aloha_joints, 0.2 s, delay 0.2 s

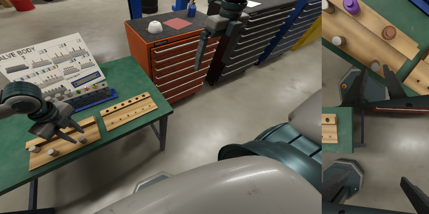R joints -16 127 20 121 -59 73 -142, 454 -396 287, 0 0 -100, 0 -100 0, 128. L joints 90 51 -98 130 -96 84 -51, 465 232 76, 0 0 -100, 77 -64 0, 38. Torso joints 686. Base. Camera 122 -29 583, 55 -23 -80, -39 -92 0
[1.567, 0.895, -1.714, 2.261, -1.668, 1.458, -0.898, 0.30, -0.285, 2.217, 0.356, 2.104, -1.021, 1.274, -2.482, 1.00, 0.686, 0.000, 0.000, 0.000]

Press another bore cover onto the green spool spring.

[1.504, 0.888, -1.739, 2.243, -1.744, 1.425, -0.898, 0.30, -0.285, 2.217, 0.355, 2.104, -1.021, 1.274, -2.482, 1.00, 0.686, 0.000, 0.000, 0.000]
